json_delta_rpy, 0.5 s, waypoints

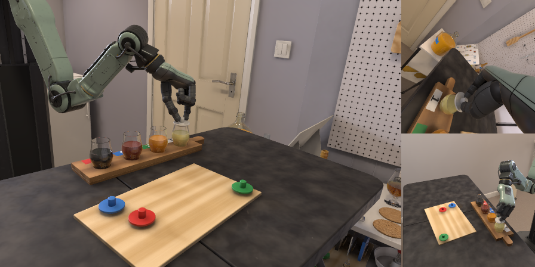R 621 189 1045, 35 -8 -93, 35 94 5, 3, tips 20 40 148, 21 70 150, 8 54 78, -13 51 69. Camera 1181 -499 1293, -54 77 -32, 80 59 7

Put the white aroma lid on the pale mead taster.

{"arm": {"position": {"x": 0.1, "y": 0.0, "z": -1.0}, "rotation": {"roll": 0.0, "pitch": 0.1, "yaw": -0.4}, "grip": 0.05, "thumb": {"thumb_x": 0.6, "thumb_y": -2.3, "thumb_z": 0.1}, "index": {"index_x": -0.1, "index_y": 2.2, "index_z": -0.2}, "middle": {"middle_x": -0.1, "middle_y": -0.9, "middle_z": 0.4}, "ring": {"ring_x": 0.0, "ring_y": 0.1, "ring_z": 0.0}}}
